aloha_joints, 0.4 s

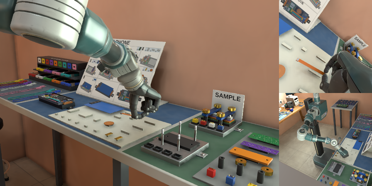R joints 73 73 -95 101 54 -40 45, 549 -343 42, 0 1 -100, 100 1 0, 0, tips 18 36 106, 19 54 108, 7 45 63, -10 41 57, -22 41 51. Torso joints 686. Base. Camera -48 -876 332, 72 65 -25, 68 -74 1
[1.279, 1.280, -1.661, 1.760, 0.941, -0.692, 0.789, 0.00, 0.018, 0.036, 0.106, 0.019, 0.054, 0.108, 0.007, 0.045, 0.063, -0.010, 0.041, 0.057, -0.022, 0.041, 0.051, 0.686, 0.000, 0.000, 0.000]

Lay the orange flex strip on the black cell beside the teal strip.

[1.295, 1.106, -1.652, 1.940, 0.745, -0.960, 1.139, 0.00, 0.018, 0.040, 0.104, 0.020, 0.050, 0.106, 0.007, 0.045, 0.063, -0.010, 0.043, 0.056, -0.021, 0.041, 0.051, 0.686, 0.000, 0.000, 0.000]
